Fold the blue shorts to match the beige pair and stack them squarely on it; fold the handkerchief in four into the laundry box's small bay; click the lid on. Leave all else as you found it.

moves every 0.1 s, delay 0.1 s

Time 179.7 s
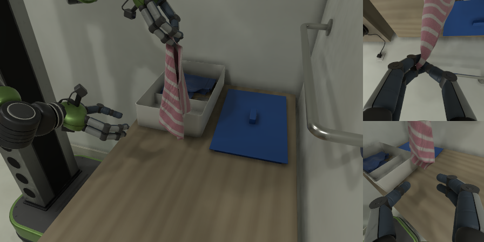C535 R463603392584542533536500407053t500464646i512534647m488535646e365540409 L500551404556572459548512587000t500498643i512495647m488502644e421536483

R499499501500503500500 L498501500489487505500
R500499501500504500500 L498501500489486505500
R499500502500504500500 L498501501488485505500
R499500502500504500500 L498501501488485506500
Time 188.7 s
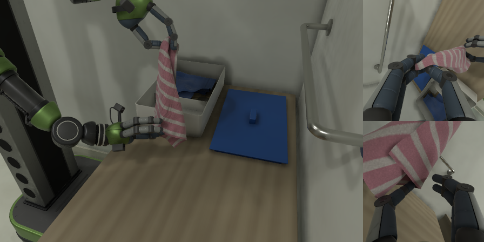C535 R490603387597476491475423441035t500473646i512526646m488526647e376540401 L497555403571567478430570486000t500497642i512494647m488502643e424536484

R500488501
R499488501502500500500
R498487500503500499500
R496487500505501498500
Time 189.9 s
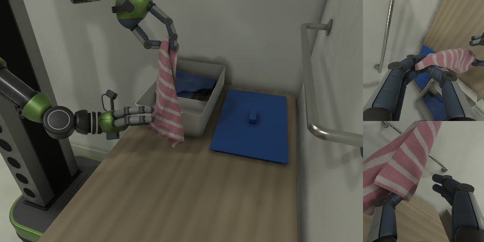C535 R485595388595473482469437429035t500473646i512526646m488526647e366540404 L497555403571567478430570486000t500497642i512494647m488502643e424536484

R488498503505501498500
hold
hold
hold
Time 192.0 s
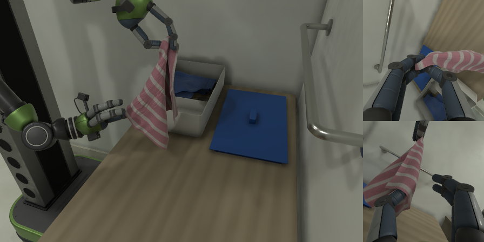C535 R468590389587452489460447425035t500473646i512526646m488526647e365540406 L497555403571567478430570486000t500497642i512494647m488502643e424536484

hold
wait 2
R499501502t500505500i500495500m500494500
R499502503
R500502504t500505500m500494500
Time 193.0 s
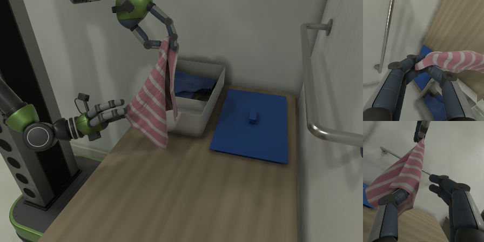C535 R468591391587451488460447425019t500482646i512518646m488516647e366540405 L497555403571567478430570486000t500497642i512494647m488502643e424536484

R500503504t500505500m500494500
R500501503t500505500i500495500m500494500
R500500502t500505500i500495500m500494499
Rt500505500i500495500m500494499
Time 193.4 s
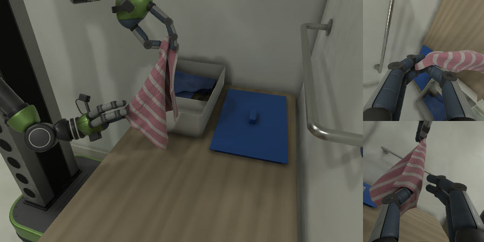C535 R468592392587451489460447425007t500487646i512514646m488510647e366540405 L497555403571567478430570486000t500497642i512494647m488502643e424536484

Rt500505500i500495500m500494500
Rt500505500i500495500m500495500
Rt500506500i500495500m500495500
Rt500506500i500495500
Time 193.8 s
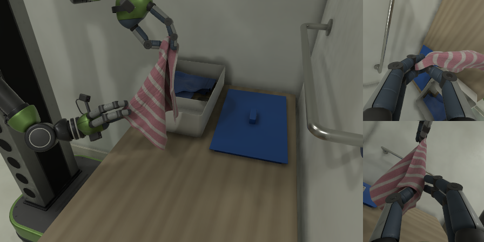C535 R468592392587451489460447425000t500492646i512508647m488505647e366540405 L497555403571567478430570486000t500497642i512494647m488502643e424536484

Rt500506499i500494500
Rt500503499i500494500m500495499
Rt500510495i500494497m500492496
Rt500523487i500484491m500481490
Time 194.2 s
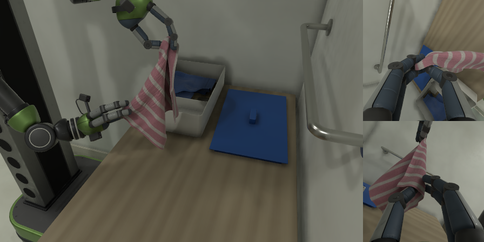C535 R468592392587451489460447425000t500493647i512505648m488504648e366540405 L497555403571567478430570486000t500497642i512494647m488502643e424536484

Rt500534477i500475485m500473484
Rt500536474i500472483m500470481
hold
Ri500474484m500471482
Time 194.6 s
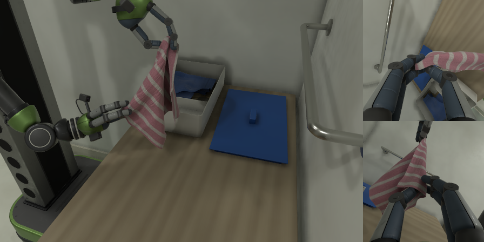C535 R468592392587451489460447425000t500497645i512503646m488503647e366540405 L497555403571567478430570486000t500497642i512494647m488502643e424536484

hold
hold
hold
hold
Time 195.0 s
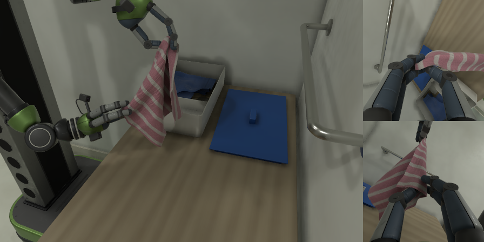C535 R468592392587451489460447425000t500497645i512503646m488503647e366540405 L497555403571567478430570486000t500497642i512494647m488502643e424536484

hold
hold
hold
hold
hold
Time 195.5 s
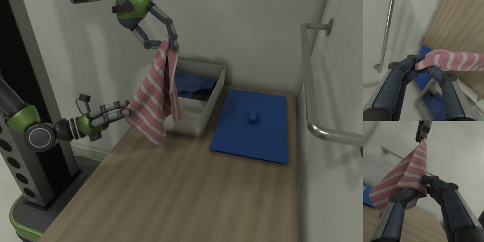C535 R468592392587451489460447425000t500497645i512503646m488503647e366540405 L497555403571567478430570486000t500497642i512494647m488502643e424536484

hold
hold
hold
hold
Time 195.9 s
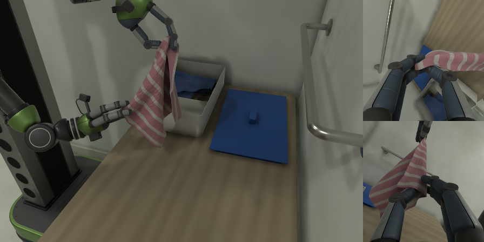C535 R468592392587451489460447425000t500497645i512503646m488503647e366540405 L497555403571567478430570486000t500497642i512494647m488502643e424536484

hold
hold
hold
R496497498497497503500 L497500503500501500500
R492494495495495507500 L495501506501502499500
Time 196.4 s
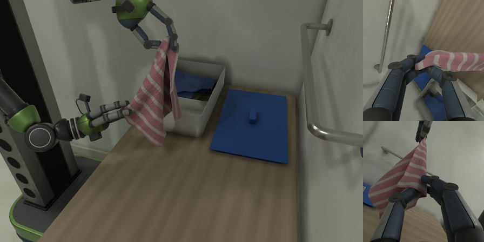C535 R468592391587452489461446425000t500497645i512503646m488503647e366540405 L497555403571567478430570487000t500497642i512494647m488502643e424536484

R488492493492494511500 L493503509502503499500
R486492492492493512500 L491504510503503499500
R487492491491493513500 L490504511503504499500
R488492490491492514500 L490505510503504499500
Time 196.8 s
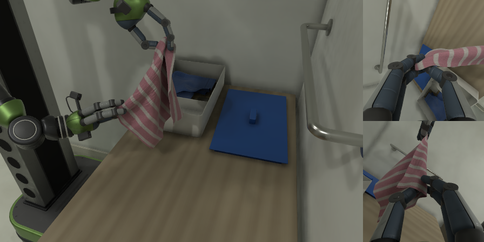C535 R464590389593463501475435428000t500497645i512503646m488503647e359539413 L494557406571567477430571491000t500497642i512495647m488502643e422537487

R488493489490491515500 L489507510503504499500
R489493488490491515500 L488508510503504499500
R490493488489491516500 L487508509503504499500
R491493487489491516500 L485508508504504499500
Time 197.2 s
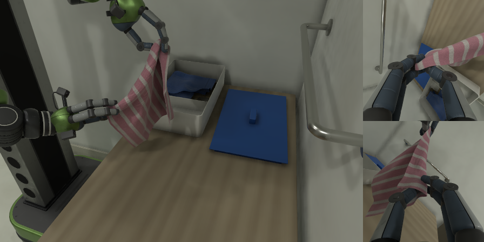C535 R461588385597482515496424436000t500498645i512503646m488503647e358538419 L490559409570567476430572498000t500497642i512495647m488502643e419538490

R492494487489491516500 L484509507504505499500
R494495487489490516500 L484510506504505499500
R496495487489490517500t500532476 L484511505503505499500
R497495486489490517500 L484511504503505499500
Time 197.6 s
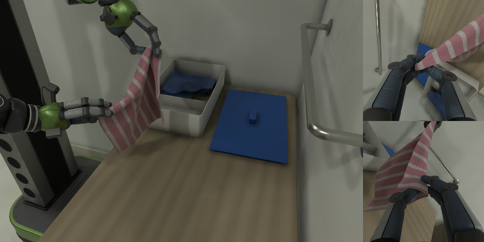C535 R459587380596504527518417448000t500498645i512503646m488503647e360538419 L485563410569568475431572505000t500497642i512495647m488502643e416539493

R498495487489491516500 L483511505503504499500
R498495487490491516500 L482512505504504499500
R499495488490491515500 L483512505504504499500
R499496488490491515500 L483513505503504499500
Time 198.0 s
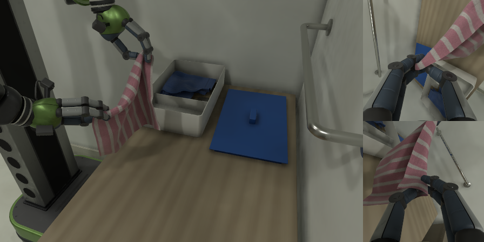C535 R458586375590526536539416462000t500499644i512503646m488503647e363539415 L479567412569568475433573512000t500497642i512495647m488502643e413540497

R500497490491492514500 L484513504503504499500
R501497490491492513500 L484512504503504499500
R501497491492493512500 L485512503503504499500
R501497492493493511500 L486510503502504499500
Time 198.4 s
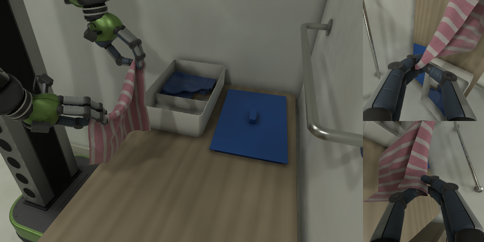C535 R458585372580544540556420476000t500499644i512503646m488503647e366540410 L474572412568568474434573518000t500497642i512495647m488502643e411540500

R500498495495496507500 L491507502
hold
hold
R500499501
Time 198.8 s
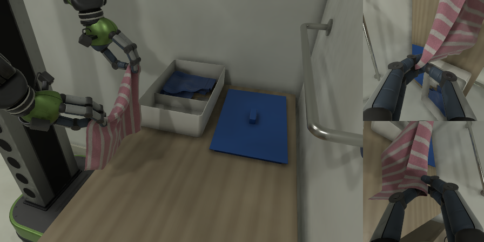C535 R459585370576551541561423481000t500499644i512504646m488503647e368540407 L472574413568568473435573520000t500497642i512495647m488502643e410540501

hold
hold
Rt500530478
L499500501
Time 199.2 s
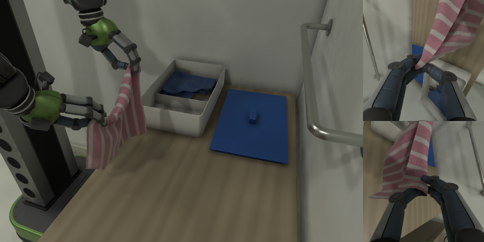C535 R459585370576550541561423481000t500499644i512503646m488503647e368540407 L472574413568568473435573520000t500497642i512495647m488502643e410540501

R499504501e501505499 L499504501e500505500
R499512501e501513499 L499512502e500513500
R499521501e501521499 L499521501e500521500
R499526501e501525499 L499526501e500525500
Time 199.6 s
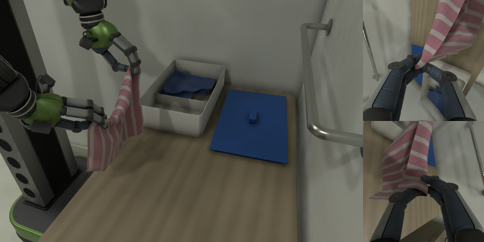C535 R459589370576550541561423481000t500499644i512503646m488503647e368544407 L472578413568568473435573520000t500497642i512495647m488502643e410544501

R500526501e501526499 L499526501e500526500
R499521501e500524499 L499521501e500524499
R499512501e500516499 L499512501e500516499
hold
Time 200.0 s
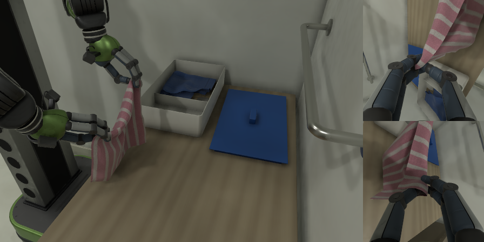C535 R459597370576550541561423481000t500499644i512503646m488503647e368552407 L472586413568568473435573520000t500497642i512495647m488502643e410552501

hold
hold
hold
hold
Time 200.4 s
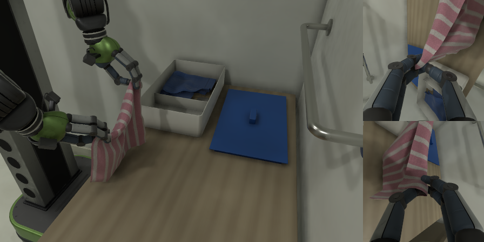C535 R459597370576550541561423481000t500499644i512503646m488503647e368552407 L472586413568568473435573520000t500497642i512495647m488502643e410552501

R493498502 L493500505
R486497503 L486500508
R482497504500500501500 L481501510
R483497505 L482501510
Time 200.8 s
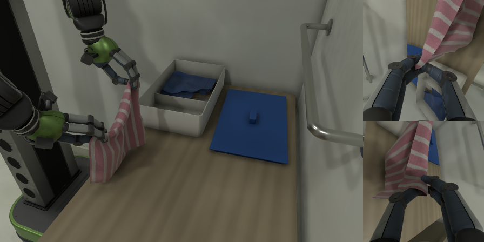C535 R455596371576551541561423481000t500499644i512503646m488503647e366552409 L468586414568568473435573520000t500497642i512495647m488502643e409552504

R486498503 L485502509501500500500
R490499502 L490502507
R495501500 L495504504
R500503499 L500505501
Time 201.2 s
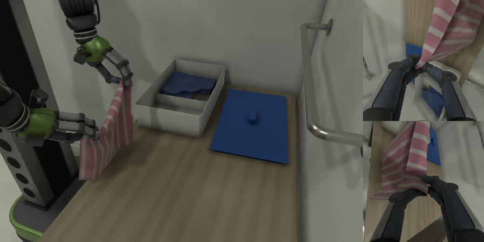C535 R451596371576551541562424481000t500499644i512503646m488503647e365552412 L464587417568568474435573520000t500497642i512495647m488502643e408552507

R507506497500500501500 L507508498
R513509496 L512510496500500501500
R517511495 L516511495
R518512495500500501500 L518512495
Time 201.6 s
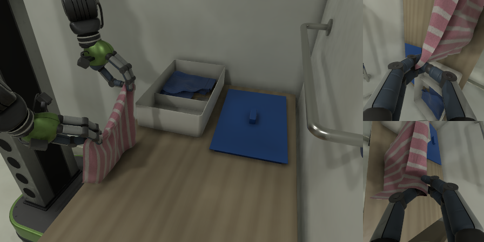C535 R455599370575552541562424481000t500499644i512503646m488503647e367552408 L468590416568569474434572520000t500497642i512495647m488502643e409552505

R517512495 L518511495500500501500
R517511495500500501500 L517511495
R516510496 L517511495
R516509495 L517510495
